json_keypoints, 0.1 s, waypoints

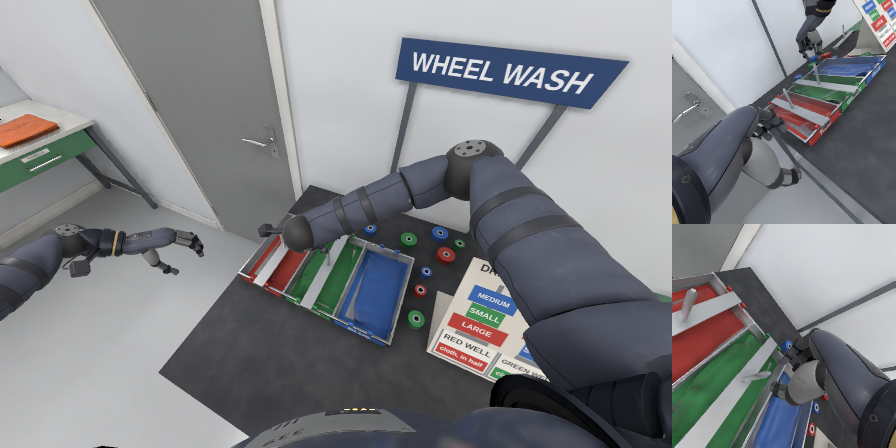R 510 -41 166, 0 -19 -98, 93 -35 6, 17, tips 15 25 124, 15 70 126, 6 43 74, -10 40 66, -21 39 60. L 504 343 166, -10 -34 -93, -50 83 -25, 60, tips 15 -9 124, 21 -84 125, 4 -84 125, -13 -84 122, -27 -86 109. Base. Head -8 50. Camera 127 -10 710, 64 -9 -77, -14 -99 0
{"right": {"points": [510.2, -18.7, 283.9, 492.5, -34.6, 164.8, 527.2, -47.6, 167.2], "thumb": [15.1, 24.5, 124.5], "index": [15.1, 70.0, 125.8], "middle": [5.8, 43.4, 73.9], "ring": [-9.9, 40.2, 66.0], "little": [-21.0, 38.7, 60.0]}, "left": {"points": [516.0, 383.6, 278.2, 483.5, 375.6, 156.2, 523.8, 309.4, 176.1], "thumb": [14.5, -9.0, 124.0], "index": [21.3, -84.2, 125.0], "middle": [4.3, -84.0, 125.2], "ring": [-12.7, -84.5, 121.7], "little": [-27.1, -86.4, 108.7]}, "base": [0.0, 0.0, 0.000], "head": [-0.138, 0.873]}

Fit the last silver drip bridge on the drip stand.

{"right": {"points": [510.4, -19.7, 287.6, 492.4, -34.7, 168.4, 527.3, -48.1, 170.7], "thumb": [15.2, 24.0, 124.5], "index": [14.9, 69.6, 125.7], "middle": [5.7, 43.6, 74.2], "ring": [-10.0, 40.3, 65.1], "little": [-20.6, 38.6, 60.0]}, "left": {"points": [516.4, 383.3, 278.7, 484.0, 375.2, 156.8, 524.0, 309.3, 176.5], "thumb": [14.6, -9.1, 124.0], "index": [21.3, -84.3, 124.9], "middle": [4.4, -84.1, 125.2], "ring": [-12.6, -83.8, 121.7], "little": [-27.1, -85.6, 109.3]}, "base": [0.2, 0.0, 0.000], "head": [-0.129, 0.872]}
